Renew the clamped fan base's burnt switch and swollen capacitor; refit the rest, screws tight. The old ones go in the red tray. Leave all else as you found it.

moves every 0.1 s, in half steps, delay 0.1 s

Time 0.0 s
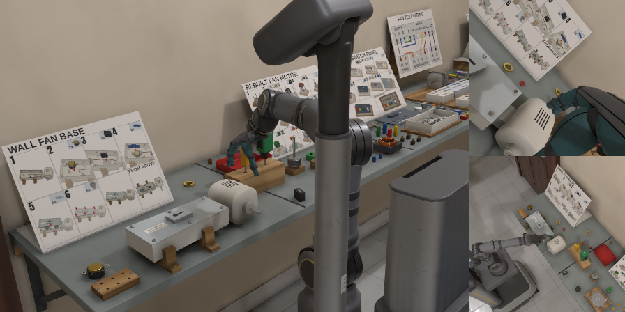C521 R496631564500600500432500574081t513490603i518589604m503590605e542584473

hold
R499494501
R499482501e500482500
R499464501e500464500
R500446500e500448500
R501432501e500442500
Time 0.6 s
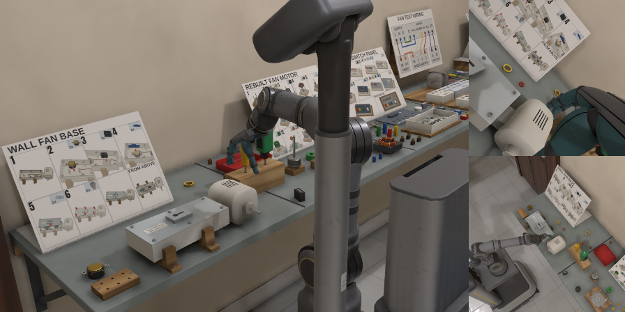C521 R496628564500600500432500574081t513490603i518589604m503590605e542580473

R501434501e500442500
R500436503e500442500
R499440501e500442500
R499440501e500442500
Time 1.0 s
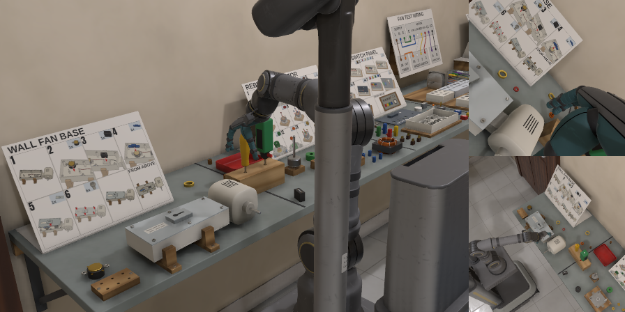C521 R496618564500600500432500574081t513490603i518589604m503590605e542571473

R500444500e500442500
R500456500e500442500
hold
hold
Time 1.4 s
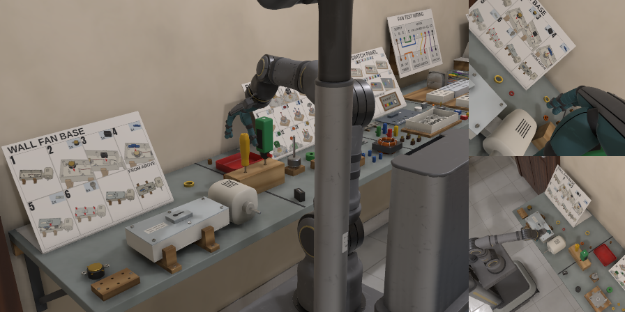C521 R496610564500600500432500574081t513490603i518589604m503590605e542562473

hold
R500498503
hold
hold
hold
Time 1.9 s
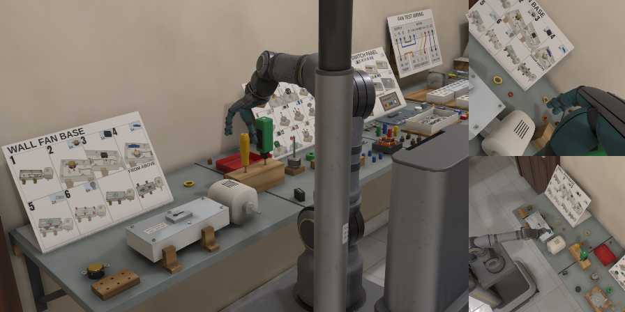C521 R496609564500600500432500574081t513490603i518589604m503590605e542562473

B500498500
B500493500
B500485500
B501477500
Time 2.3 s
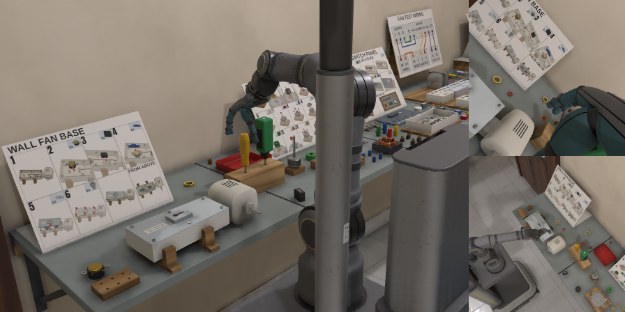C521 R498609565500600500432500574081t513490603i518589604m503590605e544562475

B501469500
B501462500
B501455500
B501449500
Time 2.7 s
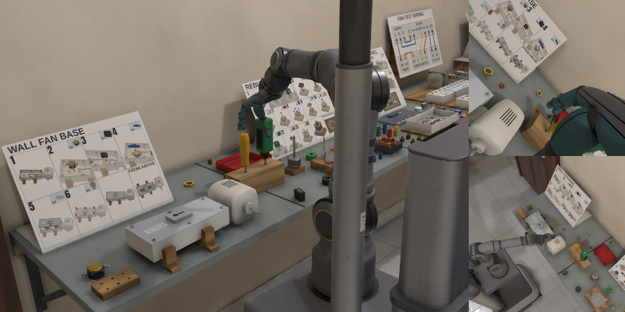C521 R508609575500600500432500574081t513490603i518589604m503590605e555562485

B502443500
B502438500
B502433500
B501429500
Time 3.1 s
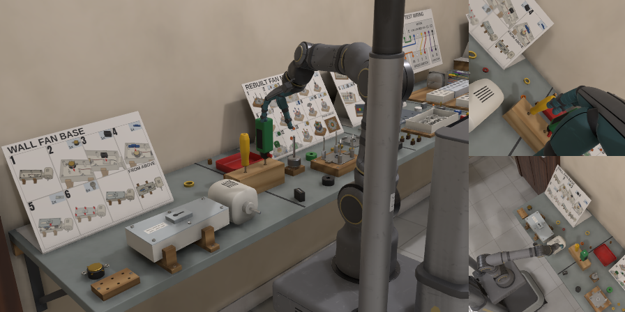C521 R526609592500600500432500574081t513490603i518589604m503590605e572562501

B502426500
B502423500
B502422500
B502421500
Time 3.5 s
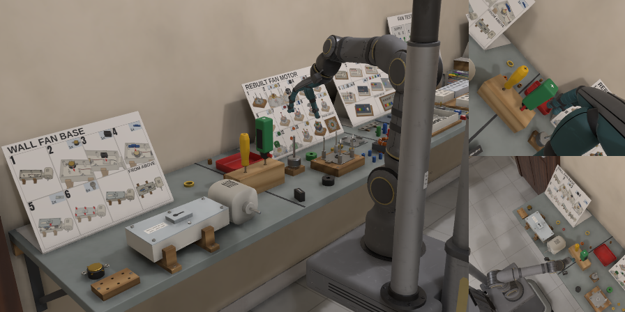C521 R548609613500600500432500574081t513490603i518589604m503590605e594562522

B502421500
B502422500
B502424500
B502426500
